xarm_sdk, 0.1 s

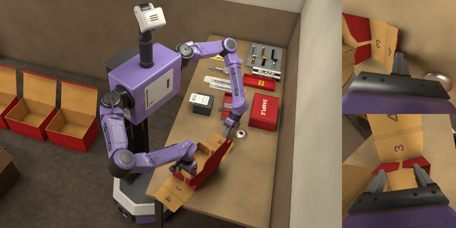R 408 -111 83, 4 -1 -100, -100 0 -4, 76. L 400 253 44, -1 -47 -88, 0 88 -47, 0. Base. Camera 871 -801 1440, -43 52 -74, 75 66 2
right.set_servo_cartesian([408.3, -111.1, 82.6, -177.4, -0.4, -89.9])
right.set_gripper_position(686)
left.set_servo_cartesian([400.2, 253.1, 44.4, -152.2, -0.5, 179.9])
left.set_gripper_position(0)
base.move(0.0, 0.0, 0.0)

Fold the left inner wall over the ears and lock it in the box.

right.set_servo_cartesian([408.6, -113.6, 70.5, -178.1, -0.2, -90.2])
right.set_gripper_position(702)
left.set_servo_cartesian([403.7, 219.2, 52.3, -143.1, -0.2, 179.9])
